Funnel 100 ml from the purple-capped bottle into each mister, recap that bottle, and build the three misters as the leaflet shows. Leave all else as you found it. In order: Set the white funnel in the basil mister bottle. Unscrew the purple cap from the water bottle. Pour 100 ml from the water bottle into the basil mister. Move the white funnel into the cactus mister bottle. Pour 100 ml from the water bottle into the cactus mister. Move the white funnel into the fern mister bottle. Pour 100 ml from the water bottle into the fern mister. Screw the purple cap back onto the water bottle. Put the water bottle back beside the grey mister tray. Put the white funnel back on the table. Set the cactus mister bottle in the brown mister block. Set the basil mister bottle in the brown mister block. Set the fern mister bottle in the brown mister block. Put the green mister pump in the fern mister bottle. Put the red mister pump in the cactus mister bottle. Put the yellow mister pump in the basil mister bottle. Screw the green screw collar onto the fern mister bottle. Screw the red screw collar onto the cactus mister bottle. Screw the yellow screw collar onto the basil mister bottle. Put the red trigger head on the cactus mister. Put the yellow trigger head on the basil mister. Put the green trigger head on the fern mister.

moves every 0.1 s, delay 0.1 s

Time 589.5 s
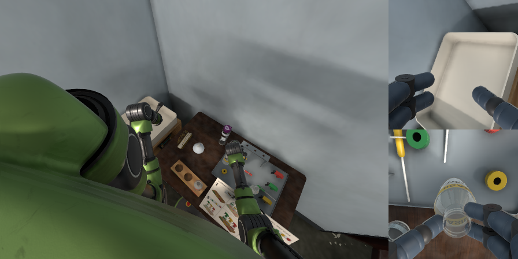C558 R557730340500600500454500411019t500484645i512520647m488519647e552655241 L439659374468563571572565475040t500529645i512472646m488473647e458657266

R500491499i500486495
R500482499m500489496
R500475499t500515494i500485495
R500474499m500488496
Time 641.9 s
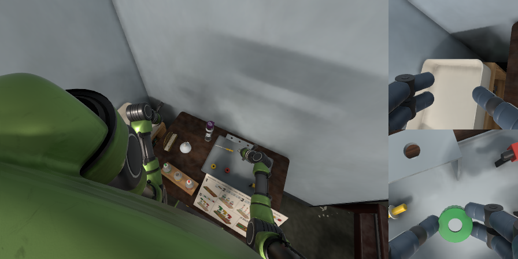C558 R584734340523594525574500432026t500478645i512520646m488523646e558656236 L439659374468563571572565475040t500529645i512472646m488473647e457657266

B500496472
hold
hold
hold
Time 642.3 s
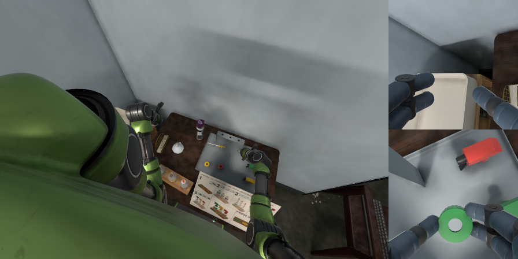C558 R585734340523594525574500432026t500478645i512520646m488523646e558656236 L439659374468563571572565475040t500529645i512472646m488473647e458657266

hold
hold
hold
hold
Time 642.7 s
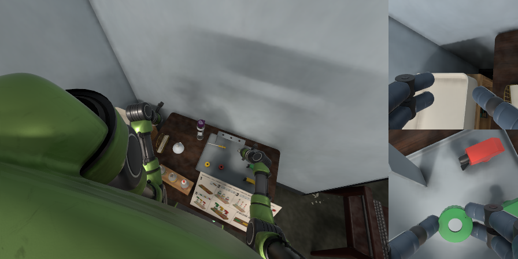C558 R585734340523594525574500432026t500478645i512520646m488523646e559656236 L439659374468563571572565475040t500529645i512472646m488473647e458657266

hold
hold
hold
L509507502501502501500t500496501i500504501m500505500
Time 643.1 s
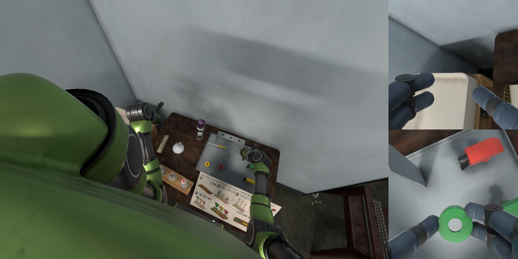C558 R585734340523594525574500432026t500478645i512520646m488523646e559656236 L439659374468563571572565475040t500529645i512472646m488473647e458657266

L520515506501504502500
L539528513502509502500t500496500i500504500m500505500
L554538519504514502500m500502500
L564549521505518502500t500494498i500505499m500505499
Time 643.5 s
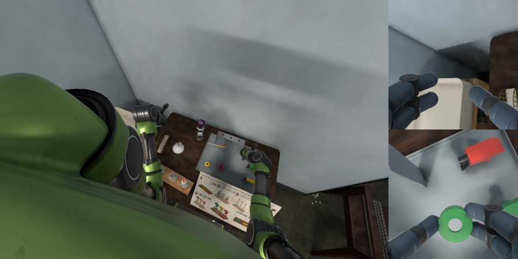C558 R585734340523594525574500432026t500478645i512520646m488523646e558656236 L449666378472561574569567471031t500525645i512476647m488477647e457657263

L568556519506522502500t500498500i500502500m500501500
L568563511507526505500t500495499i500504499m500504499
L565569503508529508500t500501501i500500501m500498500
L560573493511533514500
